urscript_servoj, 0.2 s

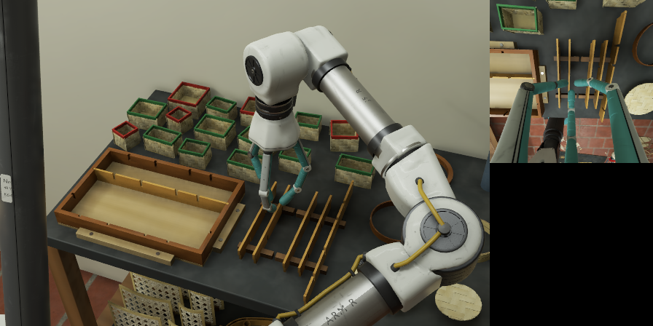R joints 139 48 -93 94 -69 106 -7, 575 -193 78, 0 0 -100, -56 -83 0, 15, tips 0 -14 200, 12 7 200, -12 7 199. Torso joints 108. Base. Camera -245 -419 920, 71 24 -66, 29 -96 -4
servoj([2.4339, 0.8394, -1.6256, 1.6448, -1.2105, 1.8560, -0.1299])
rq_move(233)
set_thumb([0.000, -0.014, 0.200])
set_index([0.012, 0.007, 0.200])
set_middle([-0.012, 0.007, 0.199])
set_torso([0.108])
set_base([0.000, 0.000, 0.0000])

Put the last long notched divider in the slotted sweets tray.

servoj([2.4572, 0.9929, -1.6633, 1.6618, -1.2523, 1.8838, -0.6038])
set_base([0.000, 0.000, -0.0002])
